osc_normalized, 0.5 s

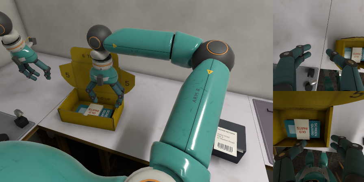R 442 -22 112, 0 1 -100, 7 -100 -1, 65, tips 0 -41 145, 12 41 147, -12 41 147. L 498 271 137, 28 -9 -96, -2 -100 8, 40, tips 0 29 145, 12 -28 147, -12 -28 146. Base. Camera -5 -217 537, 77 15 -62, 20 -98 2

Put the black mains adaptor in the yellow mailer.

[-0.075, -0.823, -0.021, -0.006, 0.003, 0.232, -0.06, 0.000, 0.000, 0.000, 0.000, 0.000, 0.000, 0.000, 0.000, 0.000, 0.000, 0.000, 0.000, 0.000, 0.000, 0.000, 0.37, 0.000, 0.000, 0.000, 0.000, 0.000, 0.000, 0.000, 0.000, 0.000, 0.000, 0.000, 0.000]
